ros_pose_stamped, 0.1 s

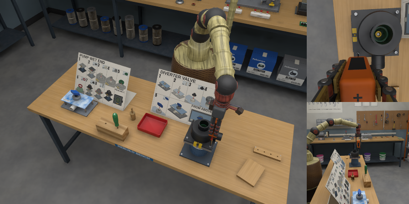R 788 7 316, 0 0 -100, -92 40 0, 41. Base. Camera 1516 -243 1259, -69 -4 -72, -4 100 -2
pose: {position: {x: 0.7877, y: 0.0070, z: 0.3163}, orientation: {x: -0.550, y: 0.835, z: 0.001, w: 0.002}}
gripper: {position: 0.0413}
base: {forward: 0.0000, left: 0.0000, turn_left: 0.000}

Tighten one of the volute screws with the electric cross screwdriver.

pose: {position: {x: 0.7868, y: 0.0063, z: 0.3076}, orientation: {x: -0.546, y: 0.838, z: -0.003, w: 0.001}}
gripper: {position: 0.0294}
